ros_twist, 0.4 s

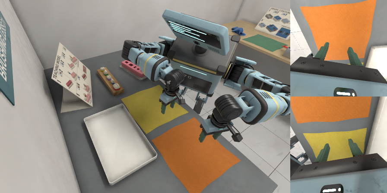R 471 -21 127, 1 0 -100, 95 -32 1, 60. L 552 215 152, 0 -1 -100, 70 -71 0, 60. Base. Camera 1019 140 751, -63 -35 -70, -52 85 4

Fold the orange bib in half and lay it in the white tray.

right_twist: {linear: {x: 0.028, y: 0.176, z: -0.063}, angular: {x: 0.01, y: -0.01, z: -0.26}}
right_gripper: {position: 0.060}
left_twist: {linear: {x: 0.097, y: 0.170, z: -0.106}, angular: {x: 0.01, y: 0.00, z: 0.61}}
left_gripper: {position: 0.060}
cmd_vel: {linear: {x: 0.000, y: 0.000}, angular: {z: 0.000}}
